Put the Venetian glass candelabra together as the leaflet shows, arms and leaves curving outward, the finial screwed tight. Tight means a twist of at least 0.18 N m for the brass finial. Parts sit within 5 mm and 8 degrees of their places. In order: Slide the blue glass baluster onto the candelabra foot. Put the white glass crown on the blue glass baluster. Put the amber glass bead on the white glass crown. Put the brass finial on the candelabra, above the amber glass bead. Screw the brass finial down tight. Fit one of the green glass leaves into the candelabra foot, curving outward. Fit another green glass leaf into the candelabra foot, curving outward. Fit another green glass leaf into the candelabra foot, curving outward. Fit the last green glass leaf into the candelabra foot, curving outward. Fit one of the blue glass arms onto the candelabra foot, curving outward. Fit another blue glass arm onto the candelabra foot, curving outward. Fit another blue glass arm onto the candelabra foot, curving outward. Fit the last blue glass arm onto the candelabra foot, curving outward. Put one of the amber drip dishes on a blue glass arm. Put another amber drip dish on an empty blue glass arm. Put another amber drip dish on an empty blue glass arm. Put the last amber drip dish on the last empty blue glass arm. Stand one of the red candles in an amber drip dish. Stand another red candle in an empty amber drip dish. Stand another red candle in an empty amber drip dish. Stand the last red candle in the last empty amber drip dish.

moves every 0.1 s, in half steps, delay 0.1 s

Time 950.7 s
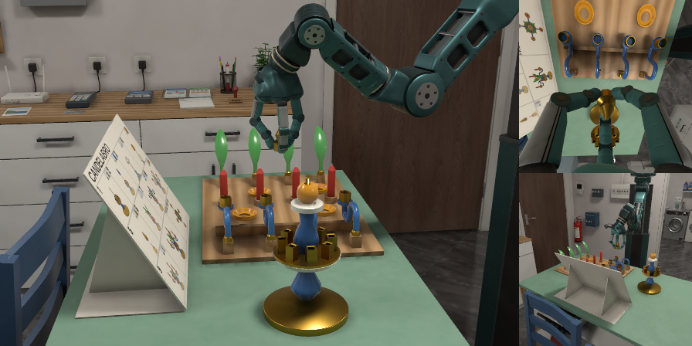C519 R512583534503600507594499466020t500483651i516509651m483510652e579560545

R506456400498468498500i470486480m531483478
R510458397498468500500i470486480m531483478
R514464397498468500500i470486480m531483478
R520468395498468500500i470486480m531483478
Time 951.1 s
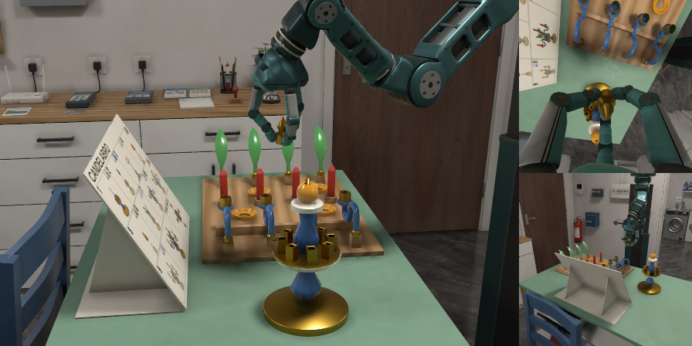C519 R513574514502600506599498489020t500483651i516509651m483510652e577553535

R523480394496468501500i470486480m531484478
R527490393494468501500i470486480m531484478
R528506404494470499500i470487480m531484478
R527522418494474499500i470487480m531484478
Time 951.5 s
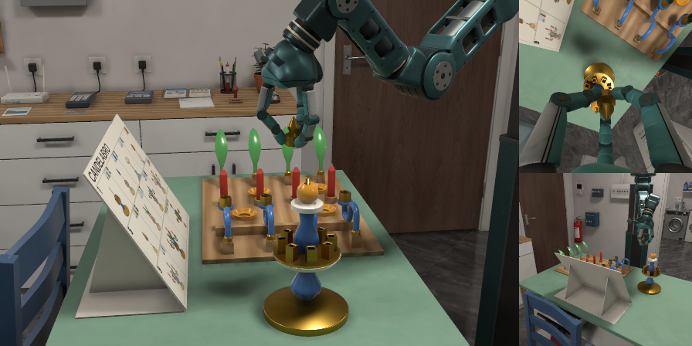C519 R517569492501600505599499512020t500483651i516509651m483510652e578547524

R522530442494480501500i470487480m531484478
R515528466494488501500i470487480m531484478
R507520486i470487480m531484478
Ri470487480m531484478
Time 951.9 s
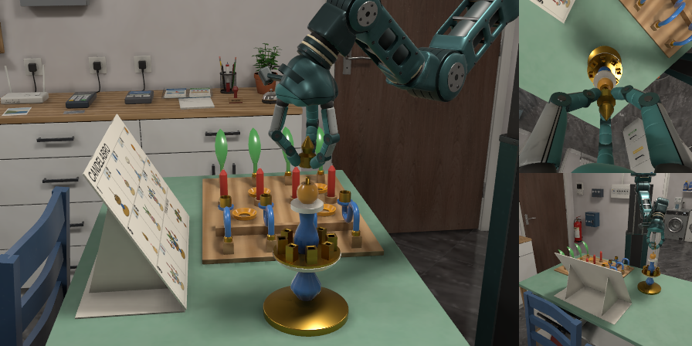C519 R522574478500600502596500526020t500483651i516509651m483510652e582548521

R500500500498500500500i470487480m531484478
R500498500i470488480m531484478
Ri470488480m531484478
Rt499522487i470488480m531484477
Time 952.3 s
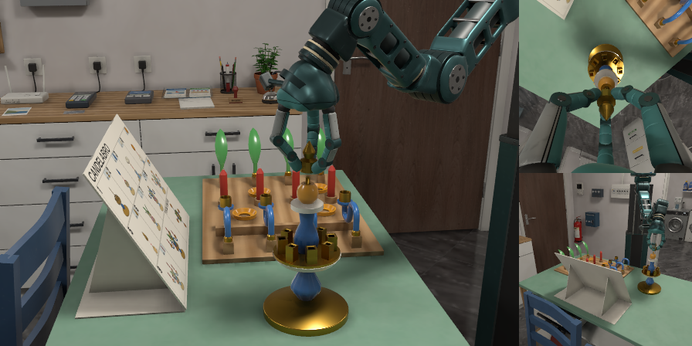C519 R522576478500600500596500527020t500483651i516509651m483510652e583549521

Rt499522487i470488480m531484477
Rt499522487i470488480m531484477
Rt499522487i469488480m531484478
R500502502t499522487i469488480m531484478
R498508502t499522487i469488480m531484478
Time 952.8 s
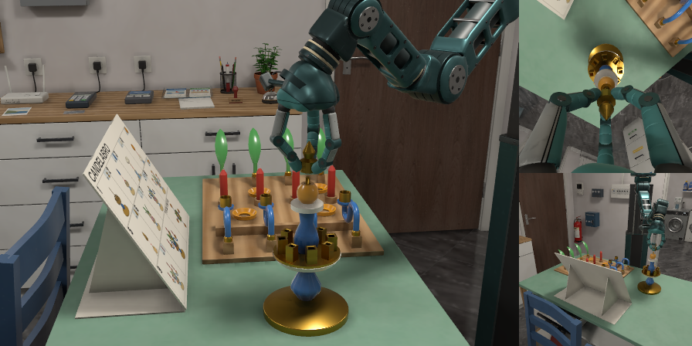C519 R522576478500600500596500527020t500483651i516509651m483510652e583549521

R498512502i469488480m531484478
R498512502500500498500i469488480m531484478
R500512502i469488480m531484478
R500510502i469488480m531484478
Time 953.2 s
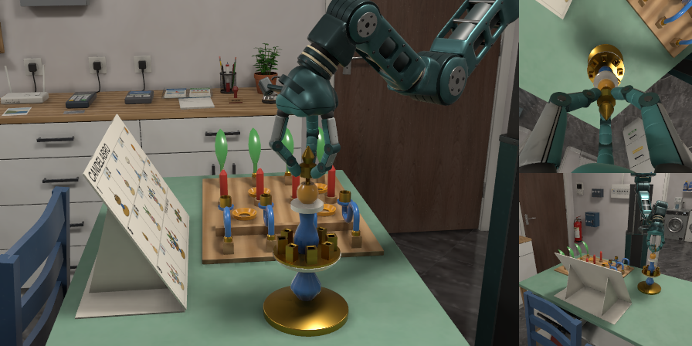C519 R522578478501600500596499527020t500483651i516509651m483510652e583550522

R500510500i469488480m531484478
R500508500i469489480m531484478
R500506500t499522488i469489480m531484478
Rt499522488i469489480m531484478
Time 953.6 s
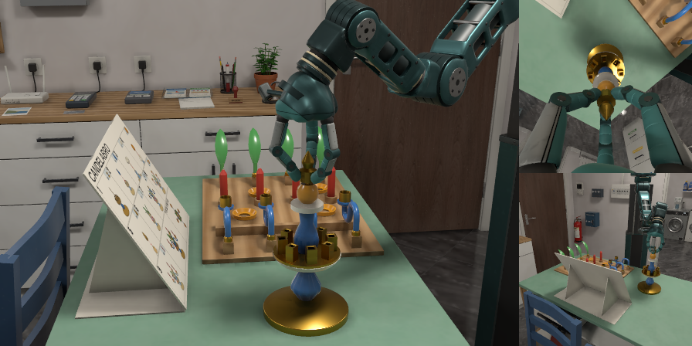C519 R522580478501600500596499527020t500483651i516509651m483510652e583550522

Rt499522488i469489481m531485479
Ri469489480m531485478
Ri469489480m531485478
R500500502500514500500i469489480m531485478
R500500502500540500500i469489480m531485478
R500500502500560500500t499522488i469489481m531485478
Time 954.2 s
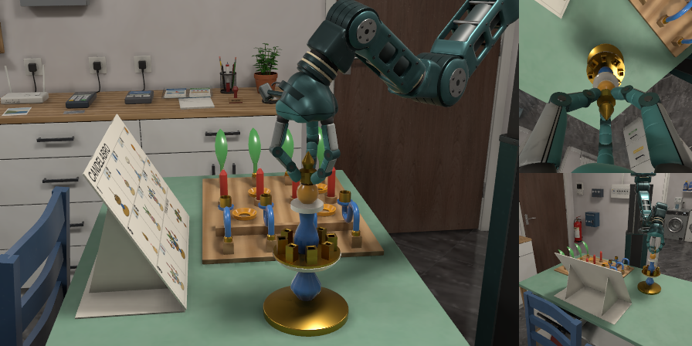C519 R522580478501600500597499524020t500483651i516509651m483510652e583550522

R500500502500566500500t499522488i469489481m531485478
R500500502500566500500t499522488i469489481m531485478
R500500502502566500500t499522488i469489481m531484478
R500500502502568500500t499522488i469489481m532484478
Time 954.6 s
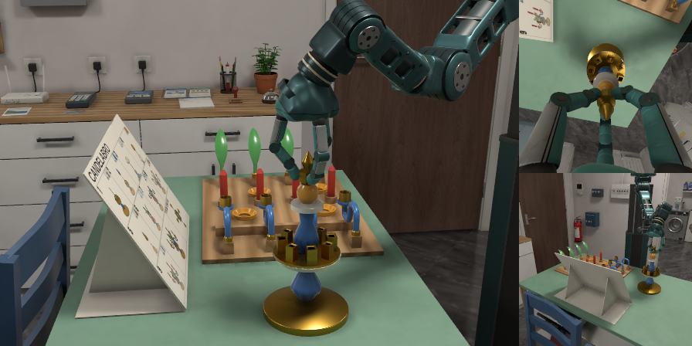C519 R522580478500600499598499480020t500483651i516509651m483510652e583547518

R500500502502568500500t499521488i469490481m531485479
R500500502500568500500t499521488i469490481m531485478
R500500502500566500500t499521488i469490481m531485478
R500500502500566500500t499521488i469490481m532484478
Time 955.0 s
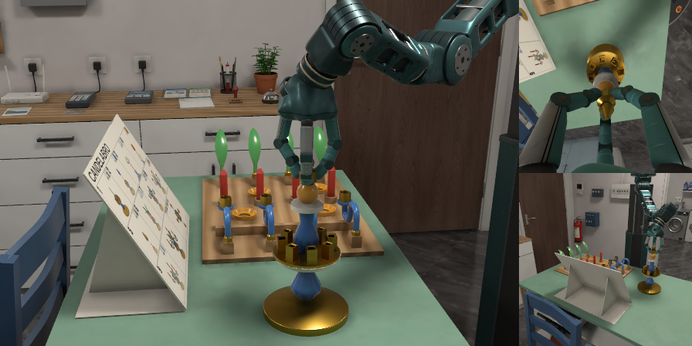C519 R522580479500600500577500437020t500483651i516509651m483510652e581538513

R500502502500566500500t499521488i469490481m532485478
R500500502500552500500t499521488i469490481m531485478
R500500502500528500500t499521488i469490481m531485478
Rt499521488i469490481m531485478
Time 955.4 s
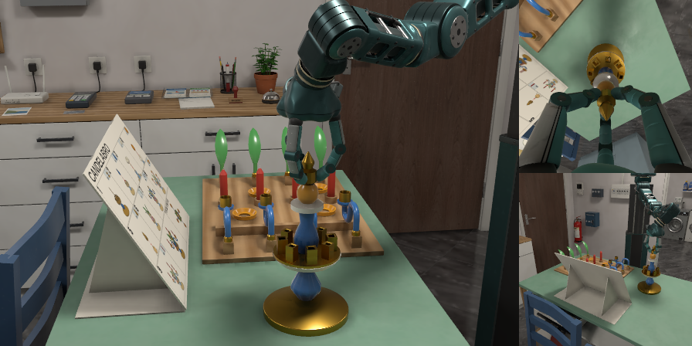C519 R522580479500600499543500410020t500483651i516509651m483510652e577526510

Rt499521488i469490481m531485478
Rt499521488i469490481m531485478
Rt500511495i484494492m517492491
R500502502500498498500t500499500i499500500m501500500
Ri501500500m499500500
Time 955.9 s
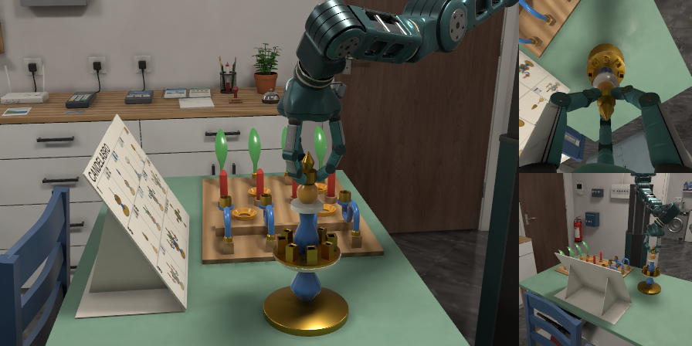C519 R522580479500600500540500408020t500483651i516509652m483510652e576525509

R500502502500500500500t500499500i501501500m499501500
R500502500t500498500i501501500m499500500
Rt500497500i502501500m499501500
R499500496500498500500i502501500
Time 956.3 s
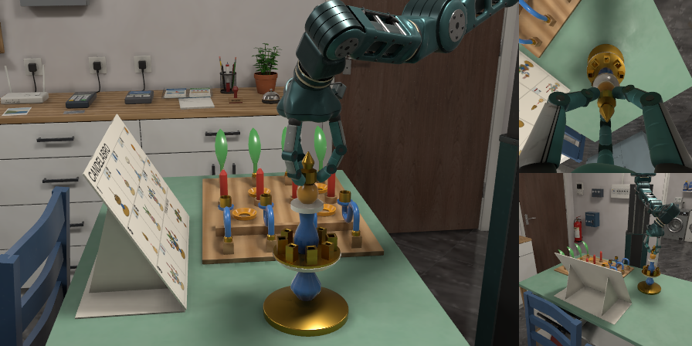C519 R522580479500600500540500408026t500481652i518511652m480511652e576525509

R499500496502496500500m499501499
R501500496500480500500t500498500
R502500498500452500500t500498500i501501500m499500500
R502500502500430500500t500498500
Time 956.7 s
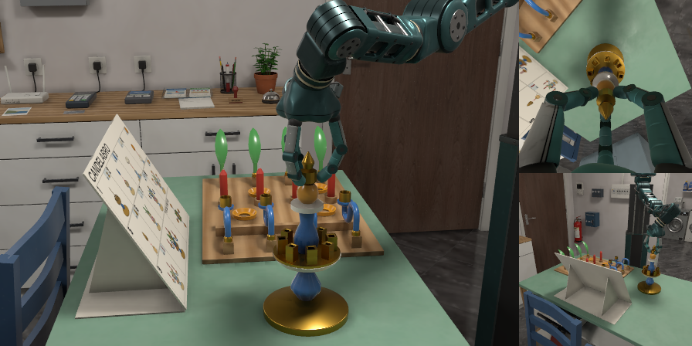C519 R522581478500600500549500413029t500478652i520511652m479512652e577525509

R500498502500412500500
R500500502500398500500t500499500i501501500
R498502502500388500500
R498500502500386500500
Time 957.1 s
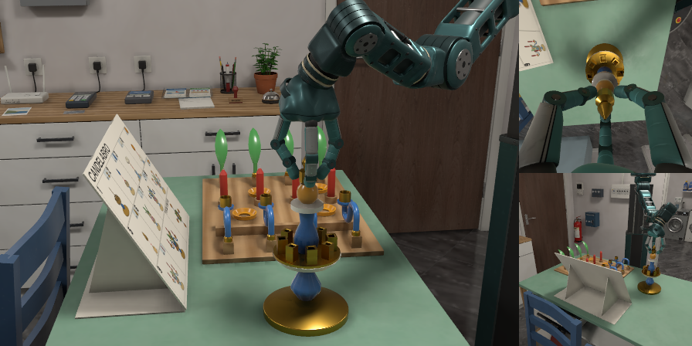C519 R522580478501600500592499460032t500476652i521512652m479512652e582541514

R500500502498384500500
R500500502498384500500t500499500
R498500500498412502500
R498500500498458502500
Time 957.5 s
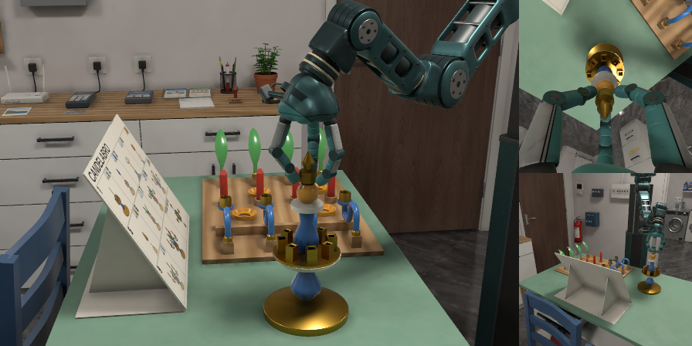C519 R522580478500600500592500539032t500476652i521512652m479512652e584551523

R500502500500490500500
hold
R500500500t500499500
Rt500503500i496498500m504498500
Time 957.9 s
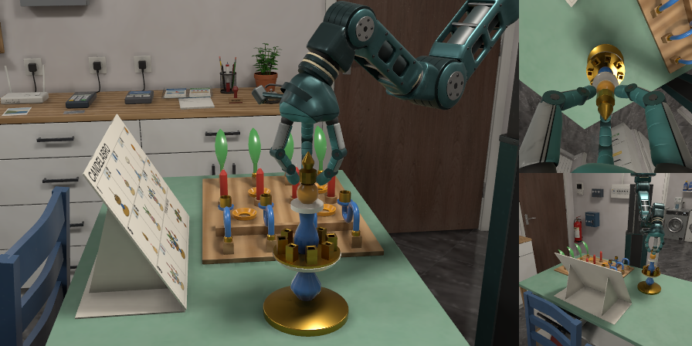C519 R522581478500600500588500548033t500475652i521512652m479512652e583552524

hold
R500500502500502500500m504498500
Rt500503501i496498500m504498500
R500500500500504500500t500503501i496498500m500500499
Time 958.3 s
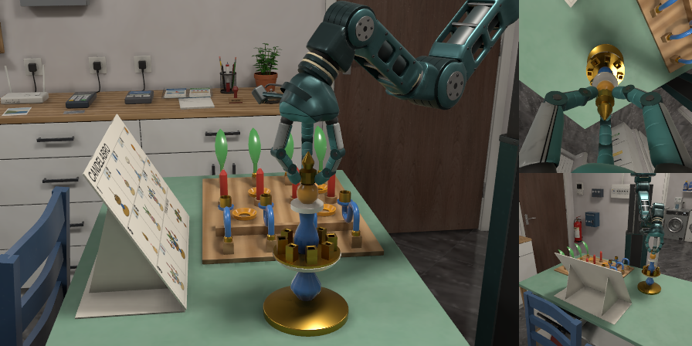C519 R522581478500600500588500547026t500478652i518510652m482511653e583552524

Rt500501501m499500500
R500500500500530498500t500503498i497498498m505497498
R500500500500572498500t500506497i492496496m511494496
R502500498500604500500t500509495i490494494m514492493
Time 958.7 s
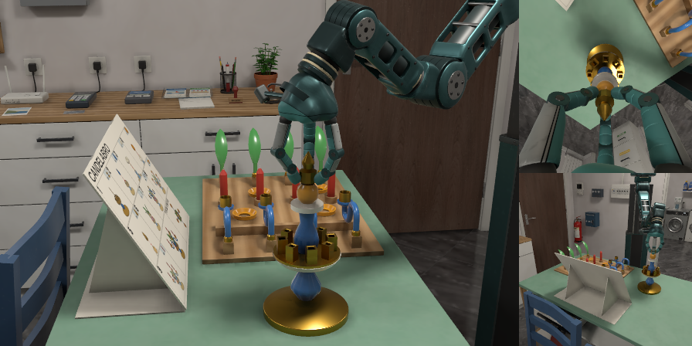C519 R522581479501600500594500534024t500479652i516509652m482510652e583552524

R502500498502614502500t500509496i488494494m515491493
R500500498502616500500t500510496i487493493m516491492
R500498498500616500500t500511495i485492492m517490491
R498498498500606502500i485492492
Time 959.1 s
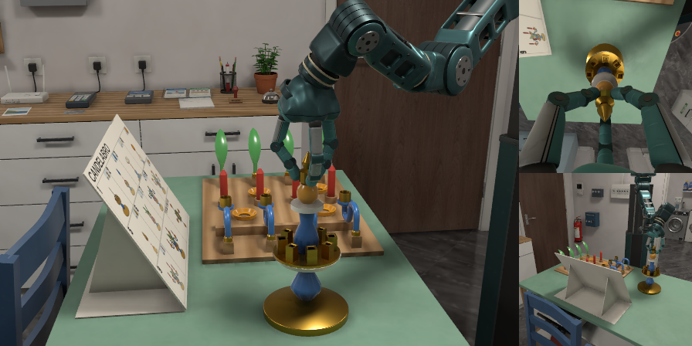C519 R522581478501600499590499456021t500481651i515509652m483510652e583545516

R498498498502590502500i485492492
R498498498502578500500i485492492
R498498498500560498500
R498498500500530498500
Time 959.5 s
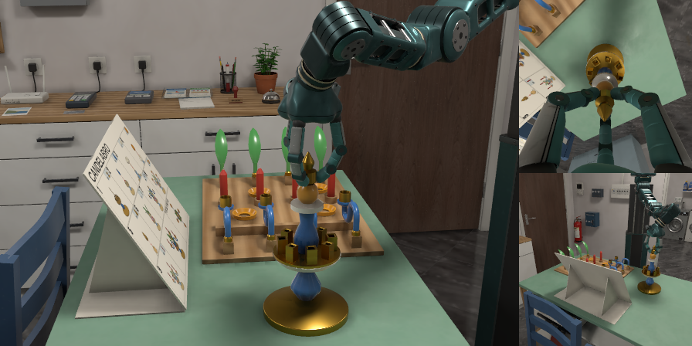C519 R523581478500600500547500412021t500481651i515509652m483510652e578529510

hold
R498498500500500500500
hold
R498498500500500500500
Ri485493492
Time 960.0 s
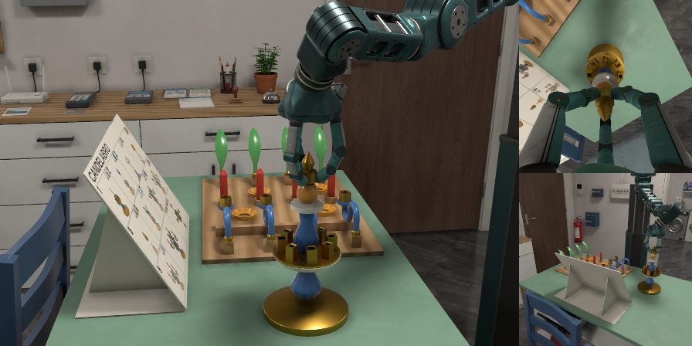C519 R523581478500600500540500408021t500481651i515509652m483510652e576523509

Ri485493492
Ri485493492
Rt500505498i492496496m509495496
Rt500500499i499500500m501500500
R498498500500498500500t500499500i501500500m499500500
R498498500500496500500t500498500i501501500m499501500
R498500500500480498500t500498500i501501499m498501499
